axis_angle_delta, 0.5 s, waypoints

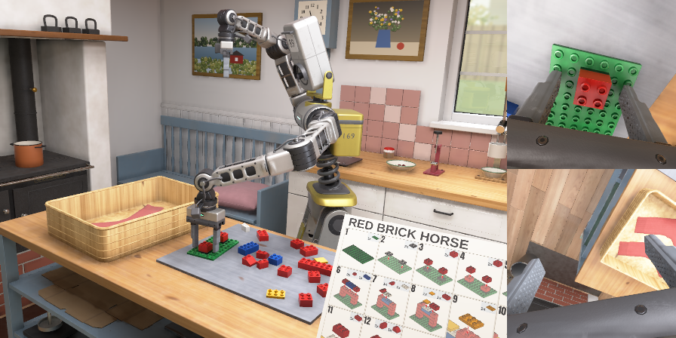R 399 -63 536, 0 0 -100, 0 100 0, 110. L 452 455 38, 0 0 -100, 86 -50 0, 64. Base. Camera 393 1793 618, -6 -97 -24, -100 5 3

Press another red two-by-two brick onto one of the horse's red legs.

right position: 0.0 0.0 0.0
left position: -3.7 2.3 5.2
base: 0.0 0.0 0.0
